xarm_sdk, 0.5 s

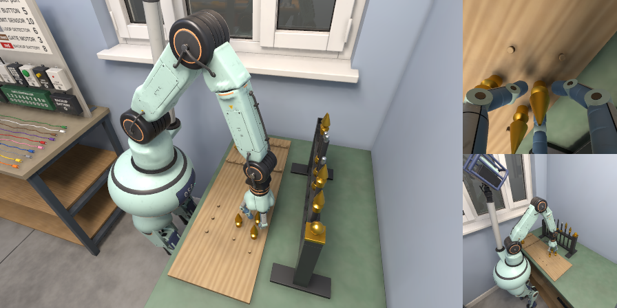R 383 -67 46, 0 0 -100, 100 4 0, 36, tips 0 -26 147, 22 13 147, -22 13 147. Base. Camera 488 -555 787, -27 70 -67, 95 32 -5
arm.set_servo_cartesian([382.7, -66.7, 46.2, -180.0, -0.2, 92.1])
arm.set_gripper_position(214)
arm.move_thumb(0.0, -26.1, 146.6)
arm.move_index(22.4, 12.7, 146.5)
arm.move_middle(-22.4, 13.0, 146.8)
base.move(0.0, 0.0, 0.0)

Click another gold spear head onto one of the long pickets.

arm.set_servo_cartesian([382.5, -66.6, 45.5, -180.1, -0.2, 92.1])
arm.set_gripper_position(151)
arm.move_thumb(0.0, -21.1, 146.6)
arm.move_index(18.4, 10.7, 146.5)
arm.move_middle(-17.4, 10.0, 146.8)
base.move(-0.1, -0.1, 0.0)
